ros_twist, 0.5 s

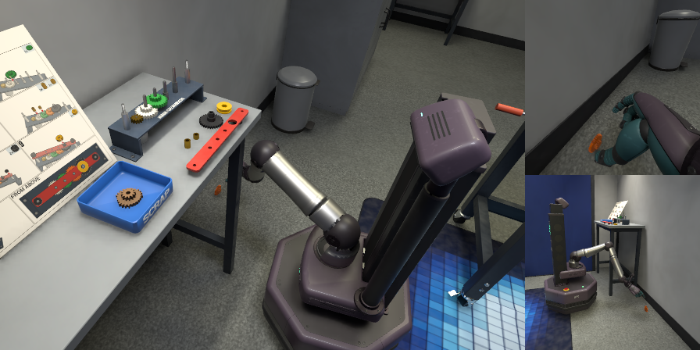R 576 -452 195, 62 -2 -78, 7 -99 8, 51, tips 15 1 125, 15 92 126, 6 43 74, -10 40 66, -22 39 60. Base. Camera 229 742 1357, 11 -72 -68, -96 -25 10

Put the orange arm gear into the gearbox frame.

twist: {linear: {x: 0.025, y: -0.015, z: -0.127}, angular: {x: 0.11, y: -0.26, z: -0.32}}
gripper: {position: 0.052}
thumb: {thumb_x: 0.000, thumb_y: 0.000, thumb_z: 0.000}
index: {index_x: 0.000, index_y: 0.000, index_z: 0.000}
middle: {middle_x: 0.000, middle_y: 0.000, middle_z: 0.000}
ring: {ring_x: 0.000, ring_y: 0.000, ring_z: 0.000}
little: {little_x: 0.000, little_y: 0.000, little_z: 0.000}
cmd_vel: {linear: {x: 0.000, y: 0.000}, angular: {z: 0.000}}
